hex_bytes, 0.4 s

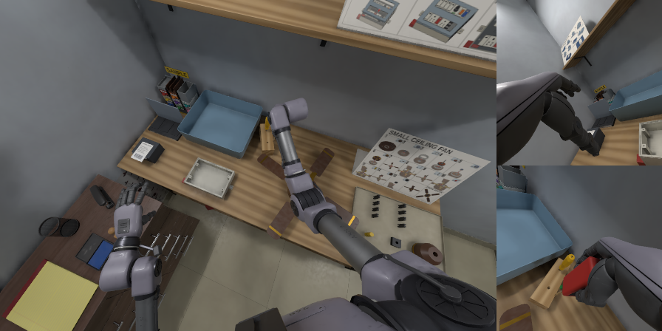R 133 638 506, -4 100 0, -6 0 100, 34, tips 0 22 122, 22 67 125, 5 74 126, -13 72 122, -32 66 110. L -355 587 128, -10 71 70, 10 71 -70, 96, tips 15 12 123, 26 -105 124, 5 -106 125, -16 -106 122, -40 -102 103. Base. Head -18 66. Camera 915, 0 91 41, 100 0 0

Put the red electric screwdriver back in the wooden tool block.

8F88EE8D27DD80CB17CD3800800800800800800800800800800800800800800800800800800800800800000800800800800800800800800800800800800800800800800800800800800
